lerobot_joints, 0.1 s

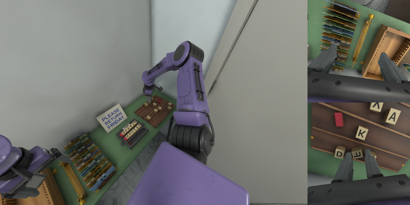R joints 148 49 -16 89 -24 -55 -23, 438 -558 50, 0 0 -100, -38 93 0, 29. L joints 152 12 41 110 -13 -69 71, 420 58 212, 0 0 -100, 0 100 0, 94. Torso joints 705. Base. Head -58 46. Camera 93 -70 632, 37 -59 -72, -85 -53 0
{"right_j1.pos": 147.5, "right_j2.pos": 49.0, "right_j3.pos": -16.1, "right_j4.pos": 89.0, "right_j5.pos": -24.5, "right_j6.pos": -55.0, "right_j7.pos": -23.2, "right_grip.pos": 31, "left_j1.pos": 151.9, "left_j2.pos": 11.8, "left_j3.pos": 41.3, "left_j4.pos": 110.4, "left_j5.pos": -12.7, "left_j6.pos": -68.8, "left_j7.pos": 71.3, "left_grip.pos": 100, "t1.pos": 705.2, "forward.pos": 0.0, "left.pos": 0.0, "turn_left.pos": 0.0, "pan.pos": -57.9, "tilt.pos": 46.0}

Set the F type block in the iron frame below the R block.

{"right_j1.pos": 147.4, "right_j2.pos": 50.1, "right_j3.pos": -15.8, "right_j4.pos": 87.9, "right_j5.pos": -25.3, "right_j6.pos": -55.3, "right_j7.pos": -25.4, "right_grip.pos": 31, "left_j1.pos": 151.9, "left_j2.pos": 11.8, "left_j3.pos": 41.3, "left_j4.pos": 110.4, "left_j5.pos": -12.7, "left_j6.pos": -68.8, "left_j7.pos": 71.4, "left_grip.pos": 100, "t1.pos": 705.2, "forward.pos": 0.1, "left.pos": 0.0, "turn_left.pos": 0.0, "pan.pos": -57.9, "tilt.pos": 46.0}
